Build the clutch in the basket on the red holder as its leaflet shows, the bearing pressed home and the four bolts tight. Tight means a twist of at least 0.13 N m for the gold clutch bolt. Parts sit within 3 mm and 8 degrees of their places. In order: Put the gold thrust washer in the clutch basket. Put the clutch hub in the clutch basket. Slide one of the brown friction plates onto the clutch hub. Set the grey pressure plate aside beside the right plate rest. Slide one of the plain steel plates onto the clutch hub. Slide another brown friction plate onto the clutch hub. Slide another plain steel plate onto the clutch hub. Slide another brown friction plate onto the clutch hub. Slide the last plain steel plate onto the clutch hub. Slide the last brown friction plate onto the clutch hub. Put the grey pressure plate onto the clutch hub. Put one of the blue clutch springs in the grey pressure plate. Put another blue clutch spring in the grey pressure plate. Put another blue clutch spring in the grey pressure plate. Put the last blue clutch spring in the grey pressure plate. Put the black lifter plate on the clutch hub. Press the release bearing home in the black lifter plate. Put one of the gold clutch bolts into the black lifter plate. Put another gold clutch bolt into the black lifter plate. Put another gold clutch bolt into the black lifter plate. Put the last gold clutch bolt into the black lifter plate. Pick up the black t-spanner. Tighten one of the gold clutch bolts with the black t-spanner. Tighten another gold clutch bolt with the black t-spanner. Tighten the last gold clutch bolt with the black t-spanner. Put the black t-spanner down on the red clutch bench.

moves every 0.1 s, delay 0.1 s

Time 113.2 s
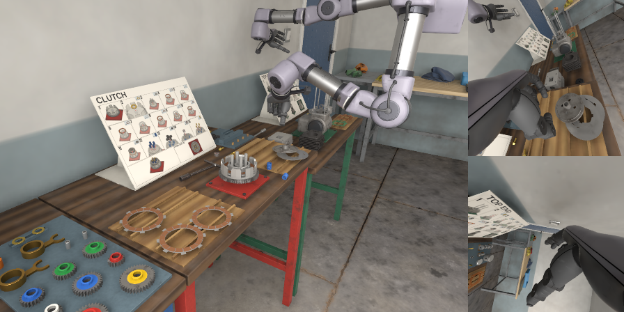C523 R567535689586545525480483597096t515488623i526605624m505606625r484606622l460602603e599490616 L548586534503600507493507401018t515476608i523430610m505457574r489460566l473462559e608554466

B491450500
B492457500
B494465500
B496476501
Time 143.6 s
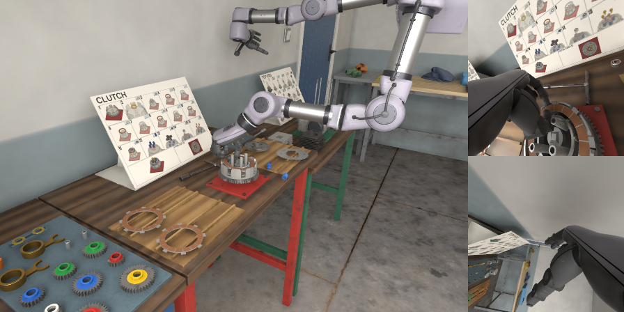C523 R534535665581545538466484593096t515488623i526605624m505606625r484606622l460602603e579489600 L495602483493600504599507492003t515470609i521449610m505455563r488458557l472460551e601554459

L500500500
hold
Lt502494497i500505497
Lt500501500i500501500r500501501l500501501
Li500499500
Lt500501500
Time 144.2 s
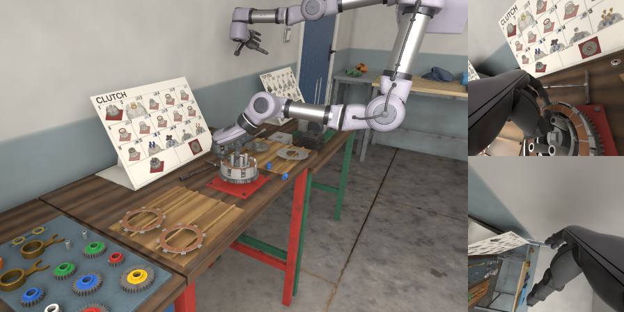C523 R534535665581545538466484593096t515488623i526605624m505606625r484606622l460602603e579489600 L495602483493600504599507492003t515470609i521449610m505455563r488457556l472460551e601554459

Lt500501500i500498500
Lt500502500i500498500
Lt500506500i501495500m500500501
Li501490500m500501505r500501504l500501504
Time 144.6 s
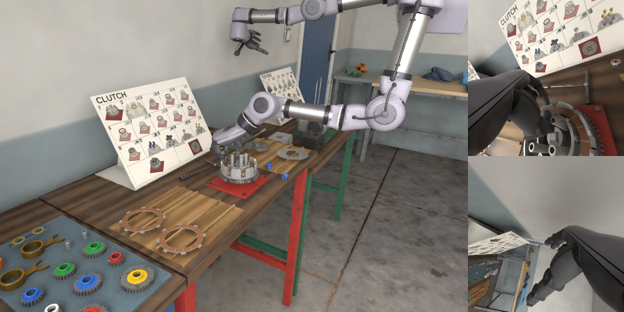C523 R534535665581545538466484593096t515488623i526605624m505606625r484606622l460602603e579489600 L495602483493600504599507492006t515472609i521447610m505455563r488458557l472460551e601554459

Lt500503500m500500506r500502506l501502505
Lt500499500m500500506r500502506l500502505
Lt500498500m500500506r500501505l500501504
Lt500497500m500501505l500500503
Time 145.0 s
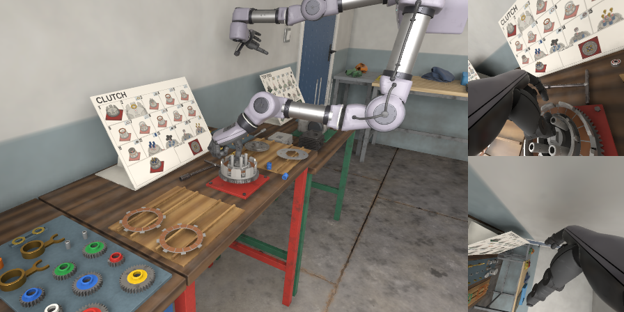C523 R534535665581545538466484593096t515488623i526605624m505606625r484606622l460602603e579489600 L495602483493600504599507492014t515475609i522437610m505456570r489460563l473462557e601554459

Lt500497500r500500502
hold
Lr500500501
L500495500
L500486500
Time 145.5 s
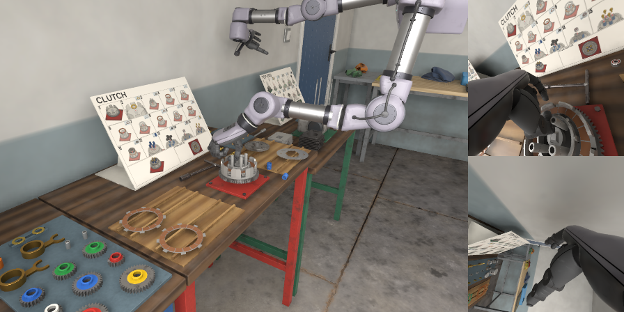C523 R534535665581545538466484593096t515488623i526605624m505606625r484606622l460602603e579489600 L495602483493600504599507492010t515472609i522437610m505457574r489460565l473462559e601554459

L500478500t500504500i500496500
L500474500t500503500
L500474500
L500476500
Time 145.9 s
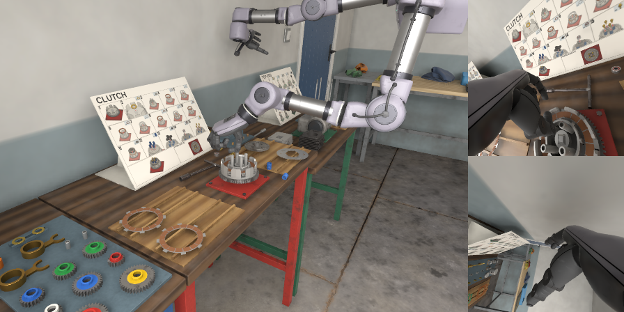C523 R534535665581545538466484593096t515488623i526605624m505606625r484606622l460602603e579489600 L495593483493600504599507492014t515474609i523434610m505457574r489460566l473462559e600554458

L500481500
hold
hold
hold
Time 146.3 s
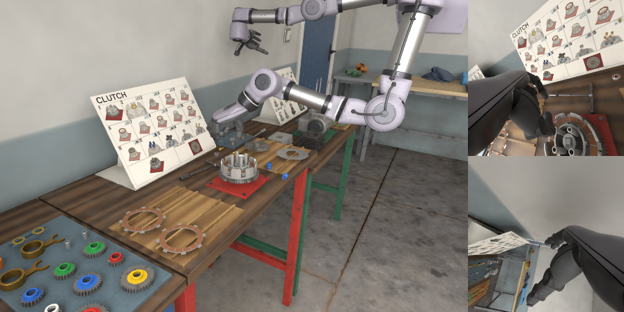C523 R534535665581545538466484593096t515488623i526605624m505606625r484606622l460602603e579489600 L495586483493600504599507492015t515475609i523433610m505457574r489460566l473462559e599554457

hold
B500499500
B497493497
B493481492
L502501502 B488468486
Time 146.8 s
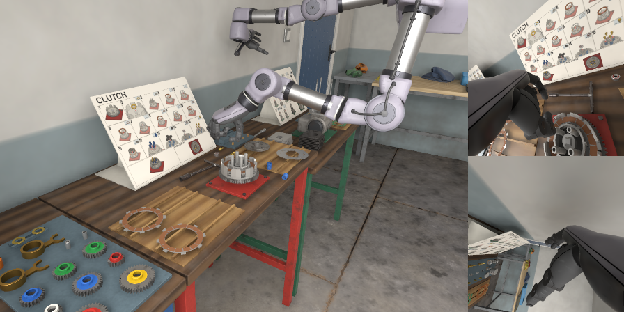C523 R535535666581545538466484593096t515488623i526605624m505606625r484606622l460602603e580489601 L495586484493600504599507492015t515475609i523433610m505457574r489460566l473462559e600554458

B483457482
B480449479
B478444476
B477444475
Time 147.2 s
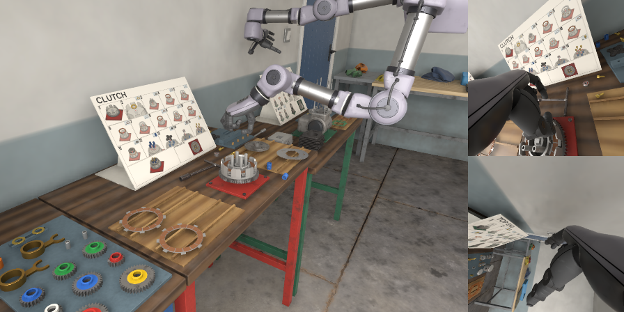C523 R556535684583545534471484594096t515488623i526605624m505606625r484606622l460602603e597489618 L507586505493600504599507487015t515475609i523433610m505457574r489460566l473462559e610553473

B478446476
B480450479
B484458483
B488469487
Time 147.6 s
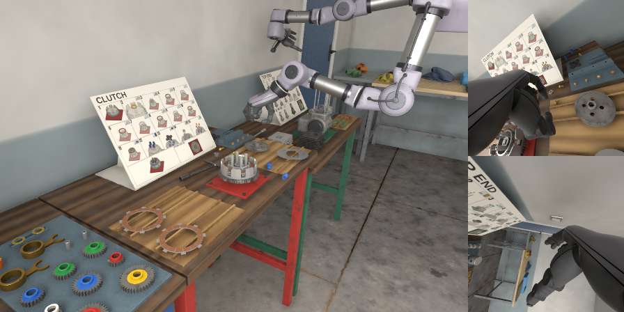C523 R587535708585545528478484596096t515488623i526605624m505606625r484606622l460602603e623489638 L525586533494600504598507480015t515475609i523433610m505457574r489460566l473462559e625554493

B492482492
hold
hold
hold
